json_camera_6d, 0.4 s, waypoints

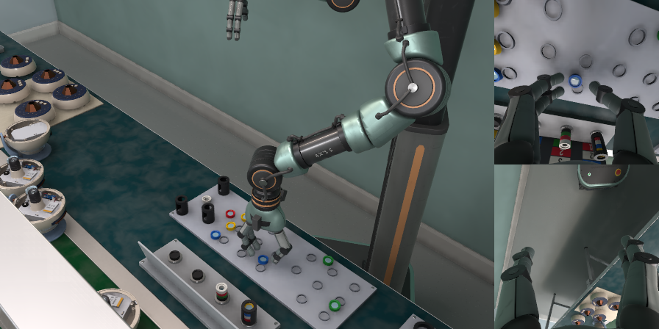R -23 -420 1582, 0 79 61, -23 59 -77, 126, tips 0 -75 146, 12 74 147, -12 74 147. L 38 195 1163, 0 80 60, 84 33 -44, 37, tips 0 28 145, 12 -26 147, -12 -26 146. Base. Camera 893, 1 -79 -61
{"right": {"position": [-0.023, -0.420, 1.582], "rotation": [0.973, 0.144, -0.183, -0.233, 0.591, -0.772], "gripper": 0.126, "thumb": [0.000, -0.075, 0.146], "index": [0.012, 0.074, 0.147], "middle": [-0.012, 0.074, 0.147]}, "left": {"position": [0.038, 0.195, 1.163], "rotation": [0.549, -0.503, 0.667, 0.836, 0.331, -0.437], "gripper": 0.037, "thumb": [0.000, 0.028, 0.145], "index": [0.012, -0.026, 0.147], "middle": [-0.012, -0.026, 0.146]}, "base": [0.000, 0.000, 0.000]}

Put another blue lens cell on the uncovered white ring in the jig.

{"right": {"position": [-0.024, -0.420, 1.582], "rotation": [0.973, 0.145, -0.182, -0.233, 0.590, -0.773], "gripper": 0.126, "thumb": [0.000, -0.075, 0.146], "index": [0.012, 0.074, 0.147], "middle": [-0.012, 0.074, 0.147]}, "left": {"position": [0.039, 0.209, 1.173], "rotation": [0.548, -0.504, 0.667, 0.836, 0.331, -0.437], "gripper": 0.021, "thumb": [0.000, 0.018, 0.145], "index": [0.012, -0.017, 0.147], "middle": [-0.012, -0.017, 0.146]}, "base": [0.000, 0.000, 0.000]}
